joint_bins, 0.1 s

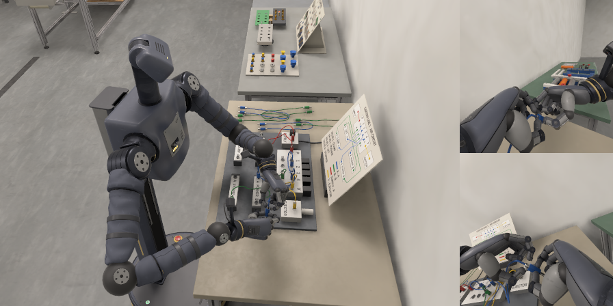R joints 26 62 -51 122 38 -17 93, 482 -105 202, 8 90 -44, 100 -7 2, 2, tips 17 34 106, 19 57 108, 7 45 63, -10 43 56, -22 42 51. L joints 34 17 -45 111 44 -56 34, 482 -101 217, -8 -62 -78, -83 48 -30, 6, tips 17 -32 107, 18 -62 108, 7 -43 74, -9 -40 66, -22 -39 60. Torso joints 748. Base. Camera 649 -961 1250, -24 71 -66, 96 29 -4

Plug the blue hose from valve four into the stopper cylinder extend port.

128 129 128 128 128 129 128 0 128 128 128 128 128 128 128 128 128 128 128 128 128 128 128 128 128 128 126 132 130 126 6 128 128 128 128 127 127 128 128 128 128 128 128 128 128 128 128 128 128 128
